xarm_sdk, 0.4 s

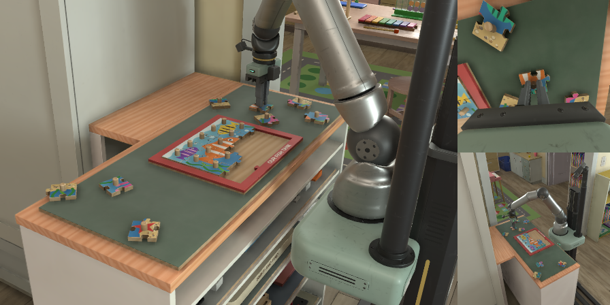R 442 -253 34, 0 0 -100, -12 -99 0, 11. Base. Camera -223 1082 643, 44 -77 -46, -86 -51 3
arm.set_servo_cartesian([442.1, -253.4, 34.2, -180.0, -0.1, -6.6])
arm.set_gripper_position(86)
base.move(0.0, 0.0, 0.0)

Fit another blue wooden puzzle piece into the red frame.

arm.set_servo_cartesian([441.7, -252.4, 46.7, -180.0, -0.1, -6.6])
arm.set_gripper_position(0)
base.move(0.0, -0.1, 0.0)
